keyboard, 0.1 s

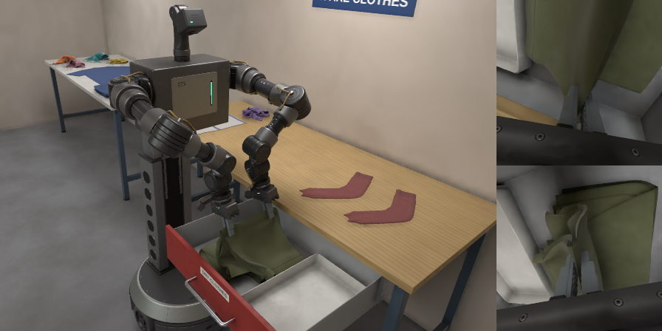R -33 811 1111, 22 96 -15, -60 25 76, 7. L 117 810 1229, 28 95 -10, -60 26 76, 7. Base. Camera 968, 2 44 90, 100 -4 0

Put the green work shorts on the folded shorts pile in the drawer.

R> a3 f4 w3 x2 L> a3 f4 w3
